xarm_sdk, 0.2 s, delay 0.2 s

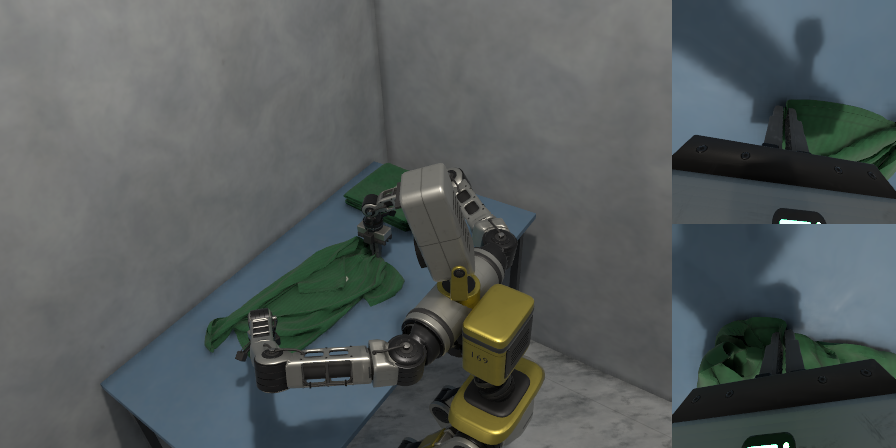R 536 -293 15, 0 1 -100, -100 -5 0, 6. L 522 275 14, 14 0 -99, 96 -26 14, 6. Base. Camera -495 917 1404, 56 -56 -61, -77 -63 -13
right.set_servo_cartesian([535.6, -292.8, 14.7, -179.8, 0.3, -87.3])
right.set_gripper_position(49)
left.set_servo_cartesian([521.5, 274.7, 14.1, 172.1, -2.3, 75.0])
left.set_gripper_position(46)
base.move(0.0, 0.0, 0.0)

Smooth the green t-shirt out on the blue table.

right.set_servo_cartesian([532.3, -293.1, 37.2, -177.5, 0.2, -88.2])
right.set_gripper_position(58)
left.set_servo_cartesian([521.6, 277.8, 39.4, 171.7, -1.7, 78.0])
left.set_gripper_position(57)
